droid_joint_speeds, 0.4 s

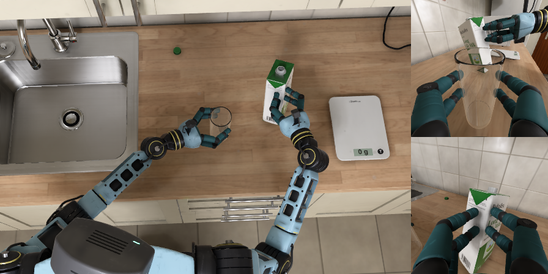R joints 0 23 30 98 -103 52 -152, 566 -429 162, 94 28 -21, 31 -94 14, 19, tips 19 -9 130, 19 26 130, -19 18 129, -19 -7 129. L joints 31 -10 -49 62 -102 23 -153, 519 -249 93, 38 -90 -19, -92 -39 1, 57, tips 19 36 131, 19 -37 131, -19 -37 131, -19 36 131. Torso joints 806. Camera 10 -178 1407, 34 -2 -94, -4 -100 0

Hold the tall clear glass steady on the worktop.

[0.17, 0.16, 0.00, -0.36, 0.36, 0.32, -0.34, 0.86, 0.000, 0.000, 0.000, 0.000, 0.000, 0.000, 0.000, 0.000, 0.000, 0.000, 0.000, 0.000, 0.00, 0.00, 0.00, 0.01, 0.00, 0.00, 0.00, 0.63, 0.000, 0.000, 0.000, 0.000, 0.000, 0.000, 0.000, 0.000, 0.000, 0.000, 0.000, 0.000, 0.000]
